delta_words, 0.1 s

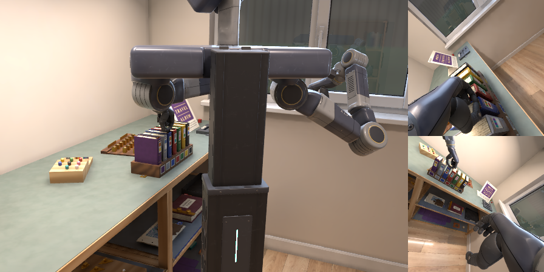R 436 300 1460, -2 99 14, -72 -11 68, 50, tips 15 14 124, 21 79 125, 4 79 125, -13 80 122, -27 82 109. L -147 430 1548, 0 100 -1, -39 -1 -92, 0, tips 17 -40 107, 19 -52 108, 6 -44 74, -10 -40 66, -22 -39 60. Base. Camera 590, 0 28 96, 100 -2 0

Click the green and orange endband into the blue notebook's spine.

R right 0 tipaway 0 open 1t500500500i500501500m500500500r500500500l500500500 L down 7t500500498i500503498m500500499r500500499l500500499 B500500500
